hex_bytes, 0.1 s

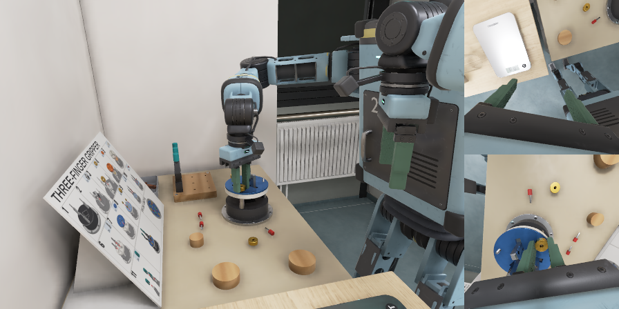R 12 361 763, 0 100 0, -74 0 -68, 24. L 250 192 453, 0 100 0, 30 0 95, 94. Base. Camera 473, -1 33 94, 100 4 0

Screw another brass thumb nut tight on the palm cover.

8008008008037FFA54D62800800800800800800246800800800
